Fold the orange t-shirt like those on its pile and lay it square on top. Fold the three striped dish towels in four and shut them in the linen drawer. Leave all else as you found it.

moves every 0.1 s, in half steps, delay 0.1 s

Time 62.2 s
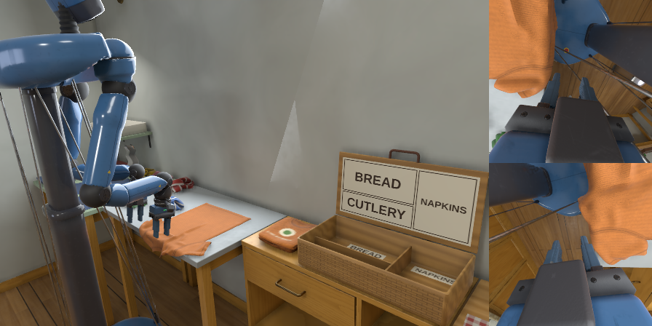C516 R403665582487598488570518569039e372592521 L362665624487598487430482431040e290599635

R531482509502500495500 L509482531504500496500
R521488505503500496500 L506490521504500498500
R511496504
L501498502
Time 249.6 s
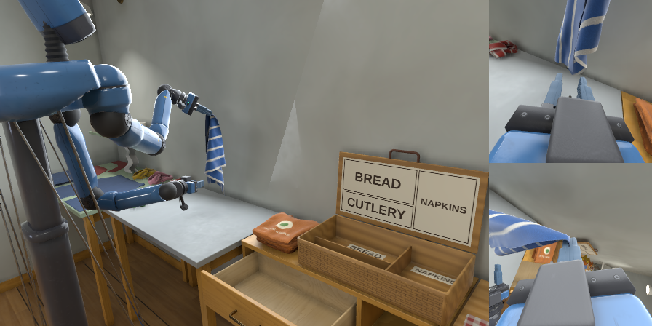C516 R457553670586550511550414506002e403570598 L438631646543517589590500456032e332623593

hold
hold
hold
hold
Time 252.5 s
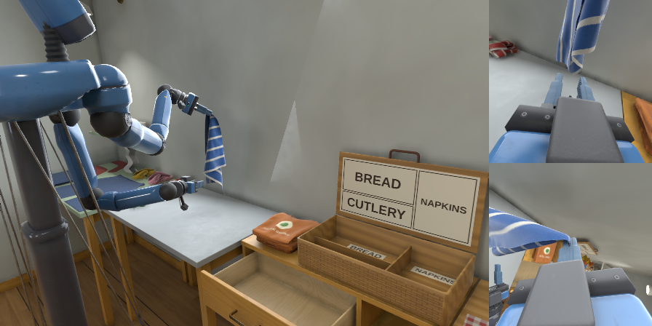C516 R458553670586550511550414506002e403570598 L438631646543517589590500456032e332623593

hold
hold
hold
hold
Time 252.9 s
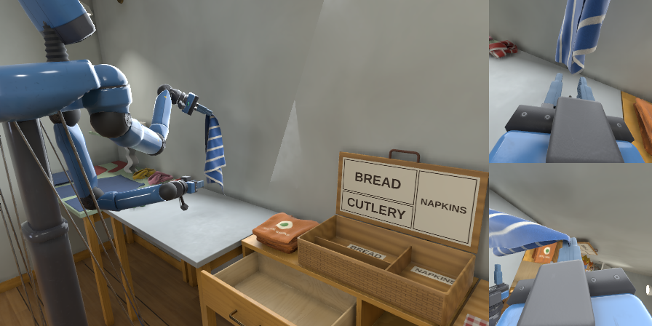C516 R458553670586550511550414506002e403570598 L438631646543517589590500456032e332623593

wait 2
L503504505500498500497
L507512514
L511518521500496500500
L512518525500494500500
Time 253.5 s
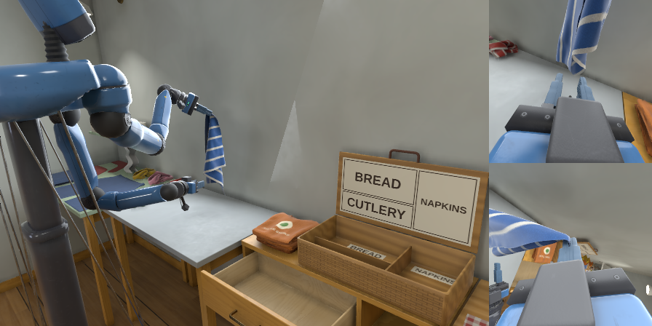C516 R457553670586550511550413506002e403570598 L438633648542517589591500458029e335623593

L512518530500494500500
L513516531500494500500
L513514531
L514510533500498500500
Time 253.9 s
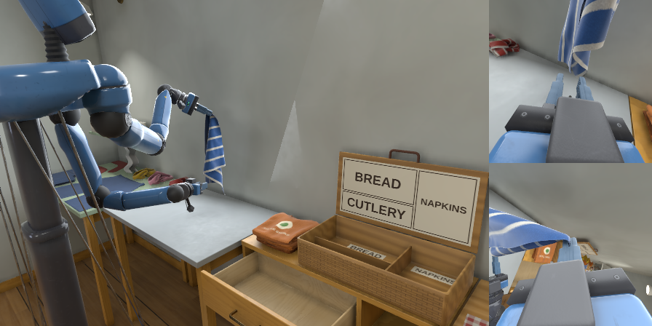C516 R458553670586550511550414506002e403570598 L442637655537517591593500462029e341622595

L514508533
L512506534
L509504527
L506500517500500500487
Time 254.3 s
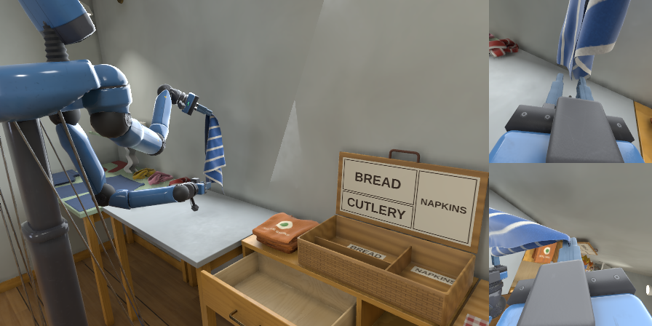C516 R458553670586550511550414506002e403570598 L444639662537517591593500463029e344621596

L502500508
L496500504500500500484
L492500502
L492498502
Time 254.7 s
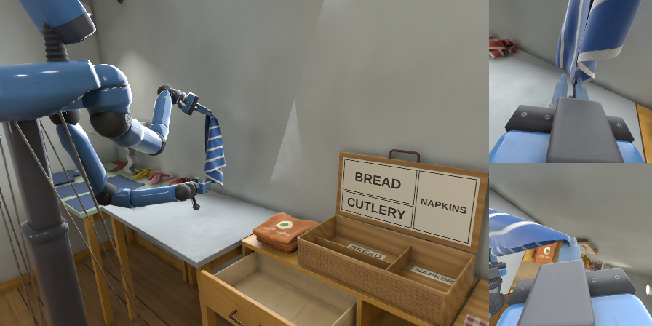C516 R458553670586550511550414506002e403570598 L444639665537517591593500463013e344621597

L493492504
L495488503
L498486501
L497488499
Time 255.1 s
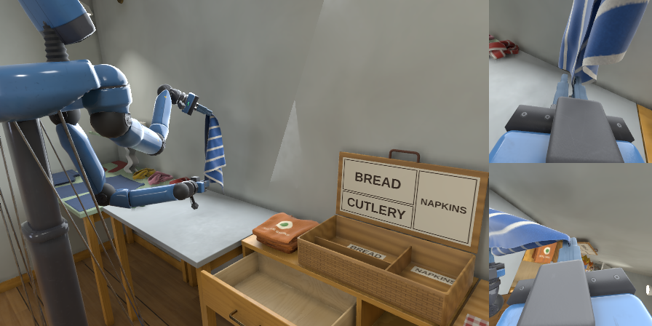C516 R457553670586550511550414506002e403570598 L443637665537517591593500463013e343621597

L497492499
hold
hold
hold
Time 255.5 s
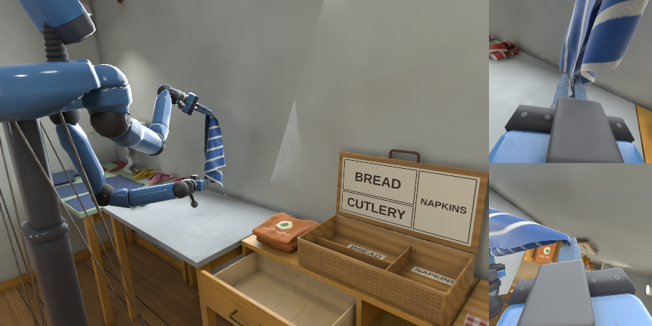C516 R457553670586550511550414506002e403570598 L443636665537517591593500463013e343621597

L500500500500500500487
hold
hold
hold
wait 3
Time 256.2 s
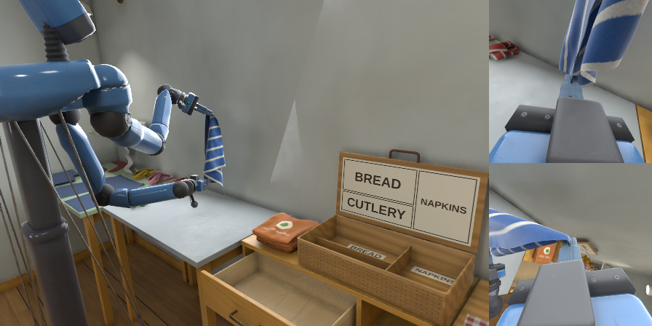C516 R458553670586550511550414506002e403570598 L443636666537517591593500463002e343621597

hold
hold
hold
hold
hold
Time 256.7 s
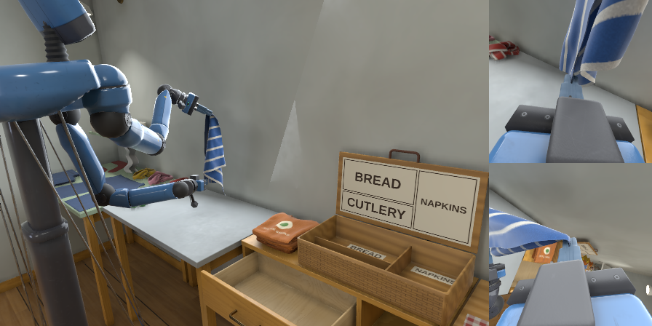C516 R458553670586550511550414506002e403570598 L443636666537517591593500463002e343621597

hold
R509504487498498501500 L496494504501504506500
R518510473498494501500 L491488509501508515500
R524516459499492503500 L486484512502512521500
R531518449500490504500 L482482513503516523500
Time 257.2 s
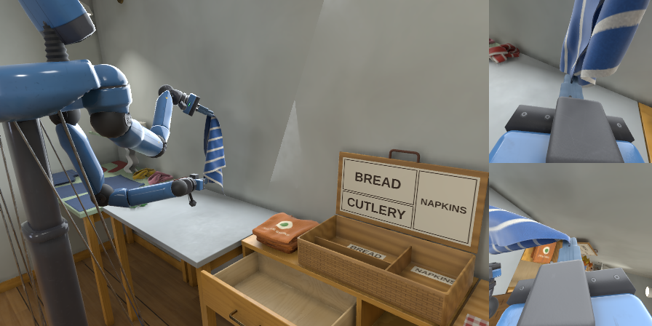C516 R460555666585551514550414508002e405576595 L442635667539520590591507459002e340622597

R533520446500490504500 L481480512502516526500
R529522446499490503500 L480478510503516528500
R527526446499488503500 L480480510503516528500
R525526447499488503500 L482482509504516525500
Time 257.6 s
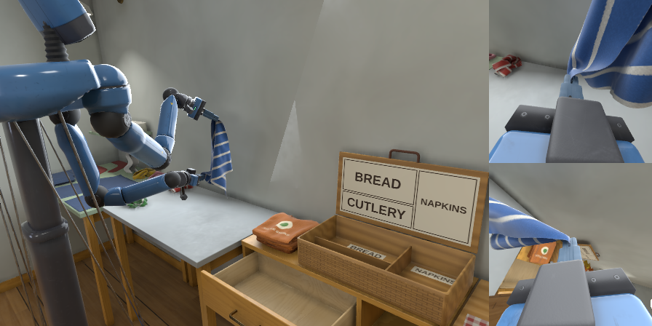C516 R466559656582553520552415512002e409585589 L438631669545526585583523449002e335623597

R522526449498490505500 L482482504504518525500
R519528448498490505500 L485480501503518528500
R519530448497488504500 L487480500503516528500
R517530449497488504500 L487482497503516528500
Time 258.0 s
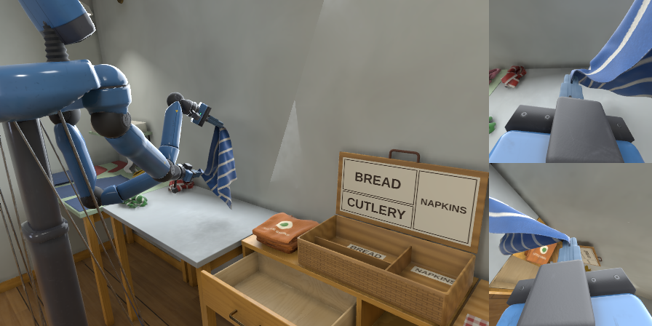C516 R472566643578556528553417519002e414597577 L434626670550536579567541439002e331623597

R515530450498490505500 L489484492503518528500
R512534452497490508500 L490482489502518526500
R509536451496490509500 L488480488502518526500
R505536448495490507500 L485480487504518525500
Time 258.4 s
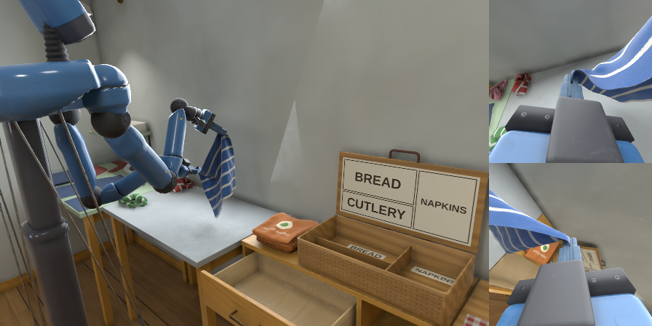C516 R475573631573560533555420525002e417604568 L431622669552545573549554431002e331623597

R505540446495490507500 L483480484504520525500
R503542447497490508500 L479482481502520526500
R501542448497490508500 L479482479502518526500
R498542447495490507500 L479482479502518526500
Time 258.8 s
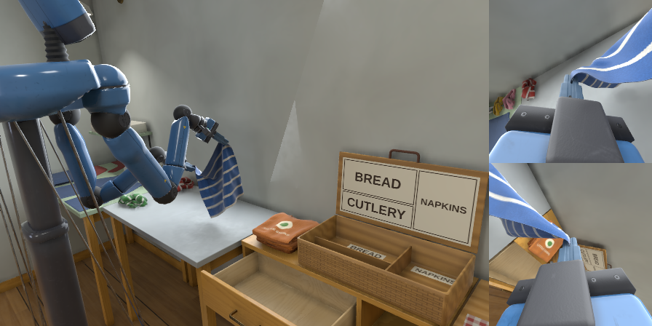C516 R476581621567564537556423531002e418610559 L428618665553553566529562427002e331623597

R495542449495490507500 L479486479502518526500
R494540452496490509500 L479488479504518525500
R493540454496490509500 L478490478503520523500
R491540455495490507500 L476492478501520524500
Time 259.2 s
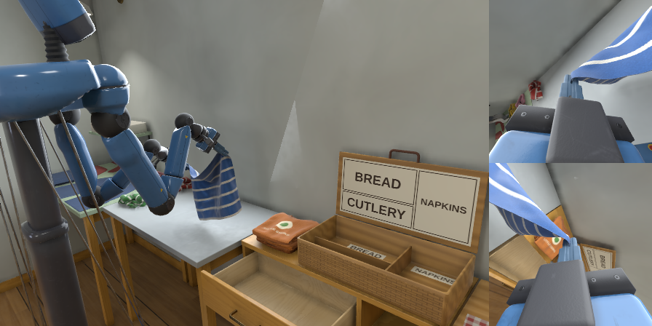C516 R475591610560569540558428538002e416616548 L423615661551562560506567426002e332623598

R489538456494490505500 L476496478503520523500
R488536459492492506500 L479498475503522523500
R487536460492494506500 L479500472502524521500
R485536461492494506500 L479498472502524521500
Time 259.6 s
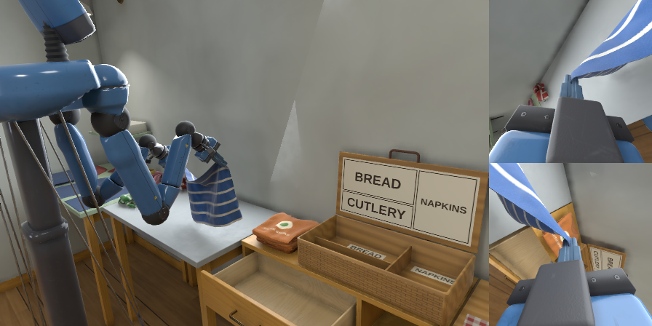C516 R473600599553574540558433546002e412620535 L417614654548571552479567429002e332623598

R483536462492494506500 L479498470502522521500
R482536460492494506500 L479498466502524521500
R480534461491494504500 L480500463502524521500
R481532462491494504500 L480500465501522520500
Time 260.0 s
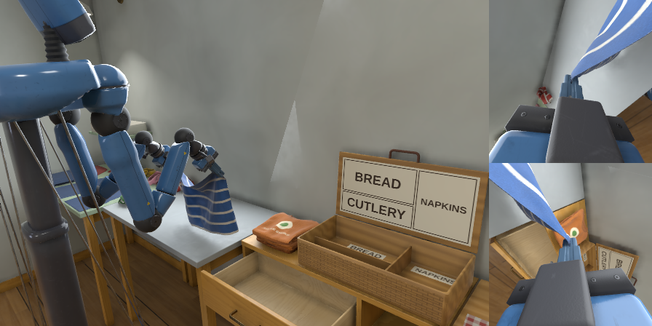C516 R469609590548579538559439553002e406622526 L412614647545577545455563436002e332623597

R484526472494496505500 L485500474501518515500
R487518482496498504500 L489500483501512511500
R494510492 L494500492501506506500
hold
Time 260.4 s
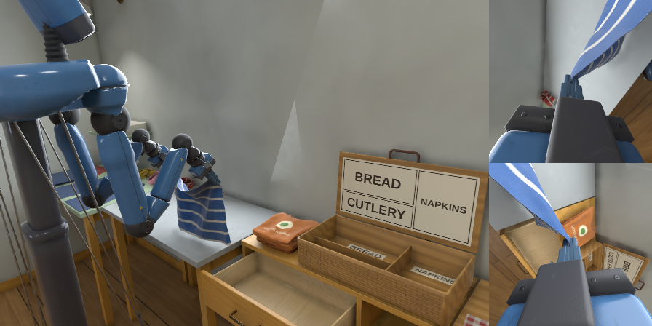C516 R466613585545582536559443557002e403623522 L409614642542581540442558442002e333623597

R500500500
hold
hold
hold
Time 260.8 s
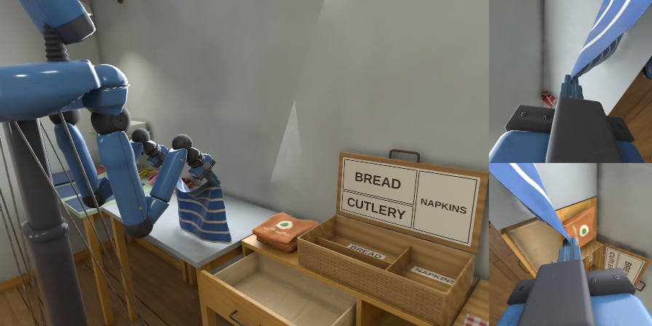C516 R466614585544582536559443557002e403623522 L409614642541582540441558443002e333623597

hold
hold
hold
hold
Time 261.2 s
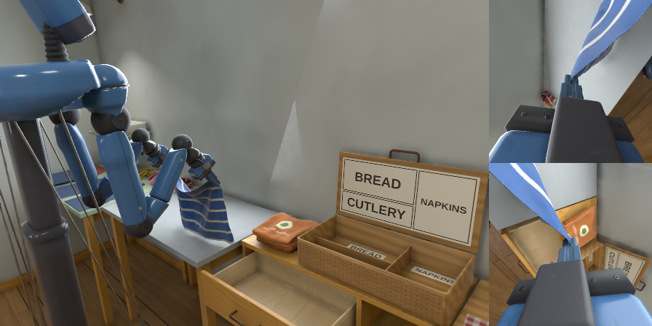C516 R466614584544582536559443557002e403623522 L409614642541582540442558443002e333623597

hold
hold
hold
hold
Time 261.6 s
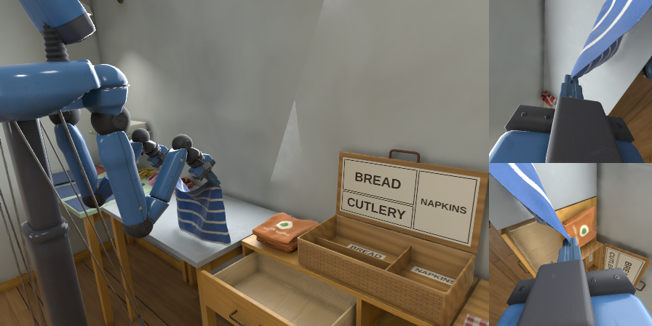C516 R466614584544582536559443557002e403623522 L409614642541582540442558443002e333623597

hold
hold
hold
hold
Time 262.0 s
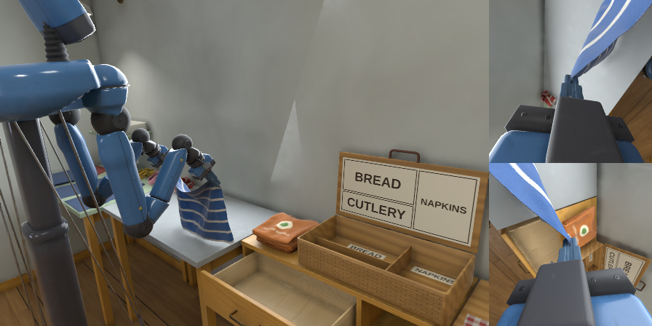C516 R466614585544582536559443557002e403623522 L409614642541582540442558443002e333623597

hold
hold
hold
hold
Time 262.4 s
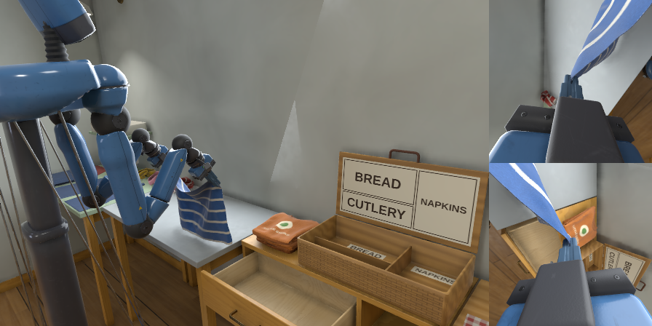C516 R466614585544582536559443557002e403623522 L409614642541582540442558443002e333623597

hold
hold
hold
hold
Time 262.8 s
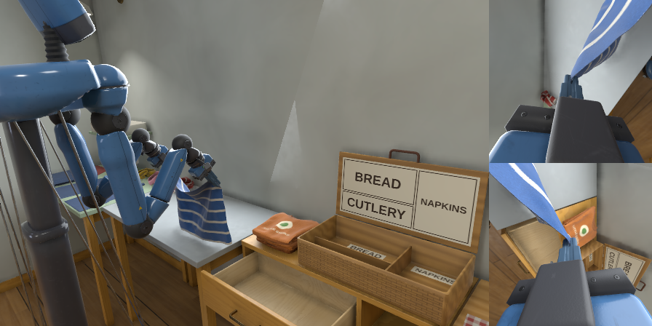C516 R466614585544582536559443557002e403623522 L409614642541582540442558443002e333623597

hold
hold
hold
hold
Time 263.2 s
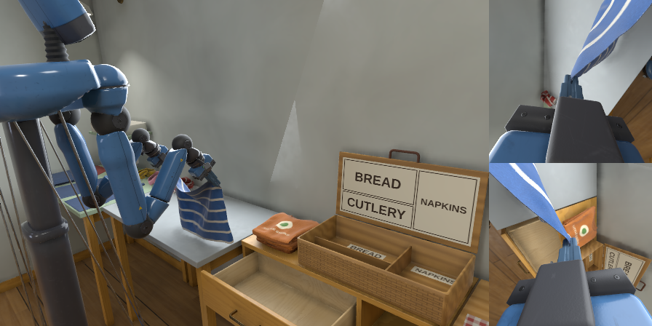C516 R466614585544582536559443557002e403623522 L409614642541582540442558443002e333623597

hold
hold
hold
hold
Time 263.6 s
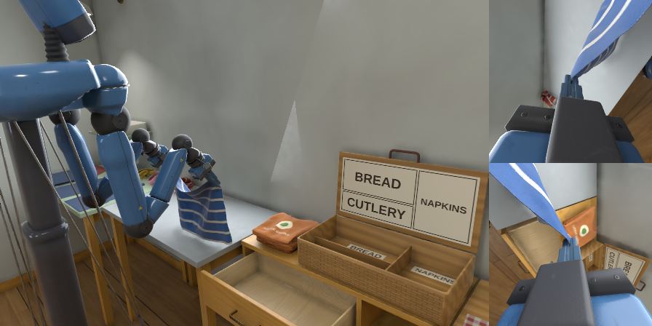C516 R466614585544582536559443557002e403623522 L409614642541582540442558443002e333623597

hold
hold
R499500498 L495500503
R496500497 L489500505
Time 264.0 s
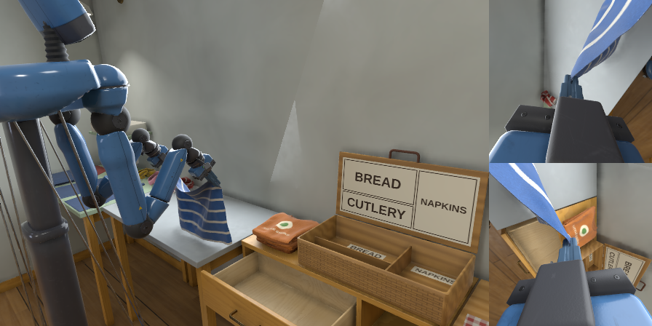C516 R466614584544582536559443557002e403623522 L409614642541582540442558443002e332623597

R496502496 L484500508498500501500
R496502496498500501500 L480502510
R495502494 L479504511499500503500
R493502495 L479504511
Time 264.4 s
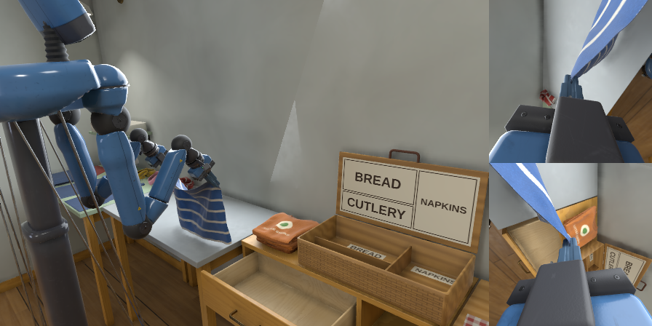C516 R465614584544582536559443557002e402623521 L406614644541582540441557442002e331623597

L484502508
R496500497498498501500 L489500505
L495500503
hold
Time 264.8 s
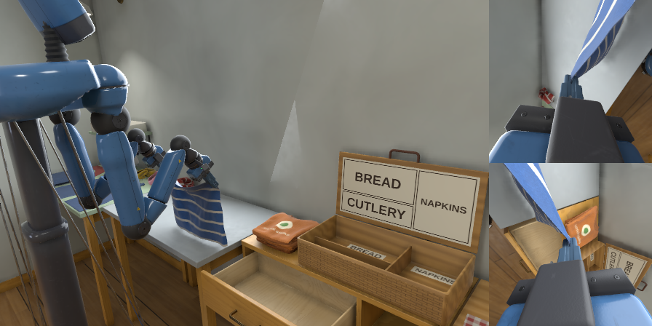C516 R464615583544583535559444558002e401623520 L402615646540583539441556442002e329623596

hold
hold
R500500500
hold
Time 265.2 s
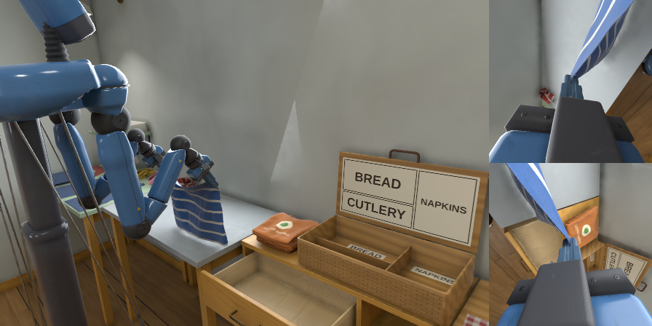C516 R464615583544583535559444558002e401623520 L402615646540583540441556442002e329623596

hold
hold
hold
hold
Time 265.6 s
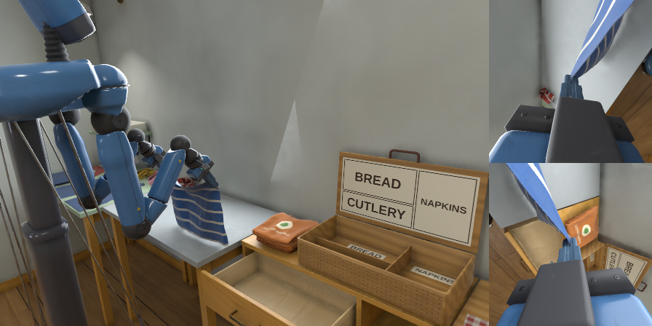C516 R464615583544583535559444558002e401623520 L402615646540583540441556442002e329623596

hold
hold
hold
hold
R505510502 L503508505
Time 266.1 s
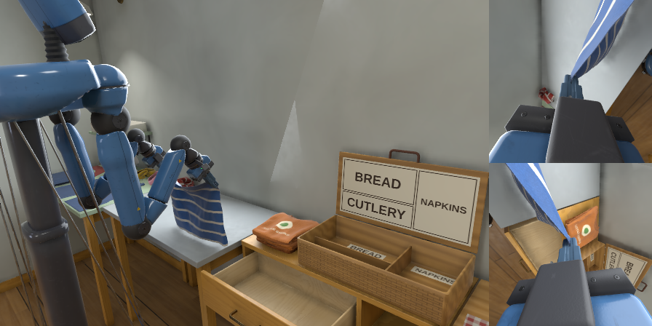C516 R464615583544583535559444558002e401623520 L402615646540583540441556442002e329623596

R512520505 L506518513
R519528511 L512526519
R524532517 L518534522498502501500
R524532522499500503500 L521534523
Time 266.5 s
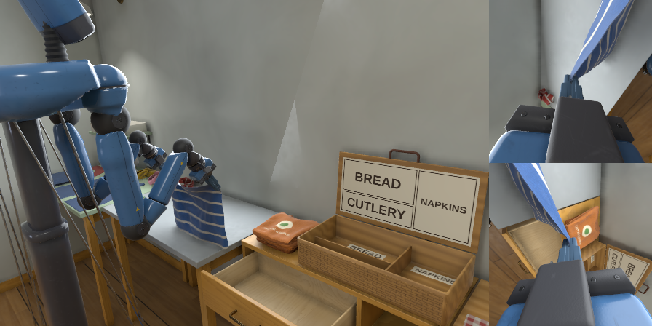C516 R467620585543583535559444558002e401623520 L404620649540583539441556442002e328623596

R525532523 L523532524499500503500
R525532523498500501500 L525530523499500503500
R525530523498500501500 L525530523498500501500
R525528523498500501500 L525530523498500501500
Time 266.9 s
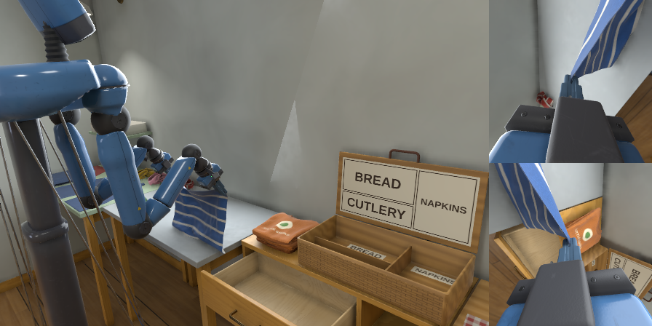C516 R473627590542584534560446559002e403623522 L409627654539584538440554442002e330623598

R523530524496500502500 L525530523499500503500
R523532524 L525532523499500503500
R524532522499500503500 L522534522497500504500
R523534520499500503500 L521532521
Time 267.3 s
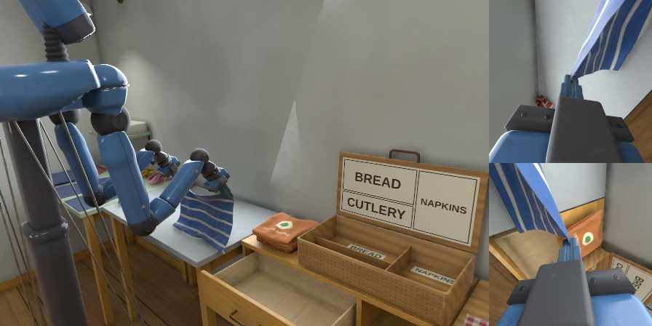C516 R478633595541585533561447560002e406623525 L414633659538585537439553441002e333623600

R521534521499500503500 L521532521498500501500
R520534522498500501500 L521534521498500501500
R520534522498500501500 L521534521
R521534521500500500500 L521536521
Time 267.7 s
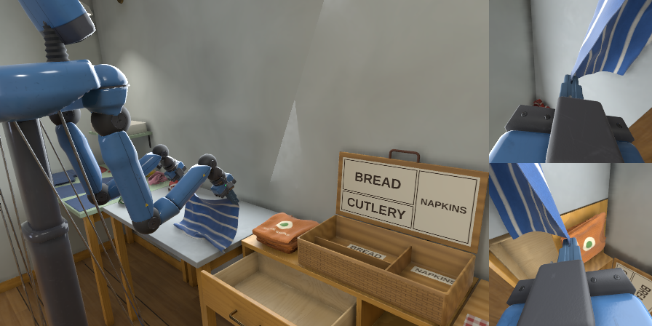C516 R483641600540586532562449560002e408622528 L419641664536586535438551440002e337622603

R521534519502500499500 L521536521502500499500
R518536518503500496500 L518536518503500496500
R513538513504500496500 L512536512504500496500
R499532498509500491500 L496532497509500491500
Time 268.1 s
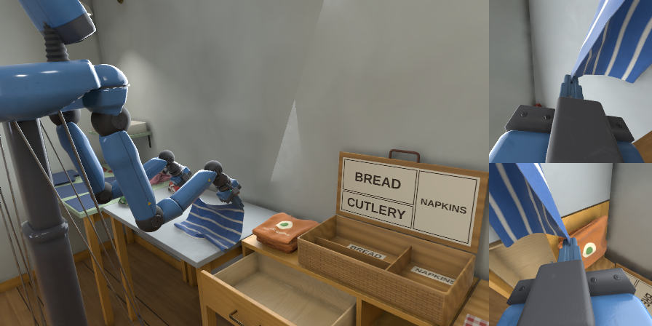C516 R487650604541585533561448560002e410622530 L424650669537585536439552440002e339621604

R482526482512500488500 L482526482512502488500
R471520472512500488500 L471520474512502488500
R470516470512500488500 L470514470512500488500
R471518472512500488500 L472518471512500488500
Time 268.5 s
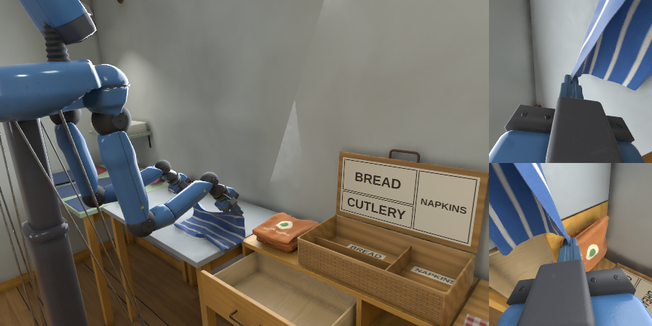C516 R485656602547579539557439555002e403623522 L422656666544579542443561445002e330623598

R474524475510500488500 L474526475513500489500
R479528479510500488500 L478530478511500490500
R479530481513500489500 L479530481510500488500
R479534481513500489500 L480532483512500488500
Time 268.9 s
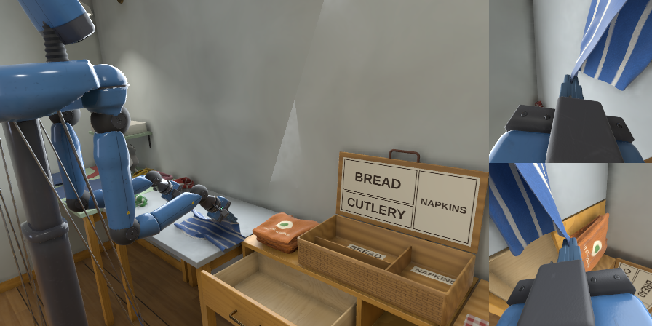C516 R479661596554571545551430550002e393623511 L416661660550571549449570450002e318623591

R481536480510500488500 L480534483512500488500
R482536482510500488500 L482536482510500488500
R484536486510500488500 L484536486511500490500
R488528490509500491500 L488530490509500491500
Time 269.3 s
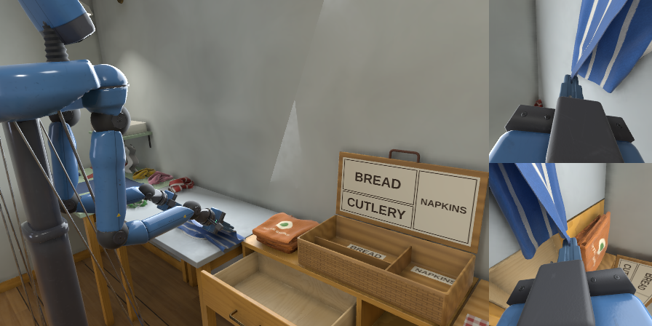C516 R475669592559563550545422544002e386622504 L412669656556562554455578456002e309622586

R492520493506500495500 L494520492506500495500
L497510495
hold
R500500500 L500500500499500498500
